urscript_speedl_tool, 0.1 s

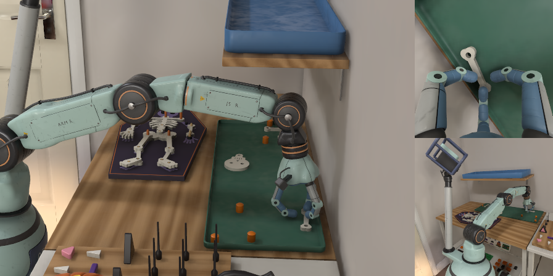R 227 735 1303, 17 98 -11, -48 17 86, 26, tips 0 -21 132, 19 10 132, -18 9 131. Base. Camera 745, 0 38 92, 100 -1 0

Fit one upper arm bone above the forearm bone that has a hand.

speedl(in_tool([0.038, 0.055, -0.016, 0.00, 0.00, 0.00]), a=5)
rq_move(207)
set_thumb([0.000, 0.000, 0.000])
set_index([0.000, 0.000, 0.000])
set_middle([0.000, 0.000, 0.000])
set_base([0.000, 0.000, 0.00])
